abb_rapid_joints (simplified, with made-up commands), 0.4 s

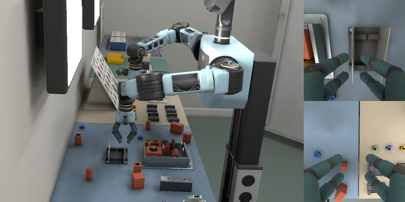R joints 110 80 -122 124 -94 78 -47, 379 -322 1051, 0 0 -100, 0 -100 0, 37, tips 19 -27 131, 19 27 131, -19 27 131, -19 -27 131. L joints 86 14 -110 92 -95 69 80, 419 -1 970, 0 0 -100, 100 0 0, 19, tips 18 18 131, 19 -17 131, -19 -18 131, -19 18 131. Torso joints 841. Base. Camera 436 1490 1722, -8 -93 -36, -100 6 6
T_ROB_R: MoveAbsJ [109.7,80.4,-121.8,123.9,-94.4,78.0,-46.6], v10, fine, tool0;
T_ROB_R: g_MoveTo 37.4;
T_ROB_R: Set_thumb [18.7,-26.7,130.6];
T_ROB_R: Set_index [18.6,26.9,130.9];
T_ROB_R: Set_middle [-18.6,26.6,131.2];
T_ROB_R: Set_ring [-18.6,-26.8,131.0];
T_ROB_L: MoveAbsJ [86.2,13.5,-110.2,92.2,-94.6,69.2,79.9], v10, fine, tool0;
T_ROB_L: g_MoveTo 18.6;
T_ROB_L: Set_thumb [18.2,17.6,131.0];
T_ROB_L: Set_index [18.6,-17.2,131.1];
T_ROB_L: Set_middle [-18.6,-17.7,130.8];
T_ROB_L: Set_ring [-18.6,17.7,131.1];
Set_torso [841.1];
Set_base [0.0,0.0,0.0];

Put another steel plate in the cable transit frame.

T_ROB_R: g_MoveTo 37.0;
T_ROB_R: Set_thumb [18.7,-26.9,130.6];
T_ROB_R: Set_index [18.6,27.0,131.0];
T_ROB_R: Set_middle [-18.6,25.9,130.6];
T_ROB_R: Set_ring [-18.6,-27.0,130.4];
T_ROB_L: MoveAbsJ [85.1,13.5,-111.3,92.2,-96.1,68.0,80.6], v20, fine, tool0;
T_ROB_L: g_MoveTo 16.4;
T_ROB_L: Set_thumb [18.2,16.7,131.0];
T_ROB_L: Set_index [18.6,-16.9,131.2];
T_ROB_L: Set_middle [-18.6,-16.6,130.8];
T_ROB_L: Set_ring [-18.6,16.9,131.2];
Set_base [0.1,0.0,0.0];
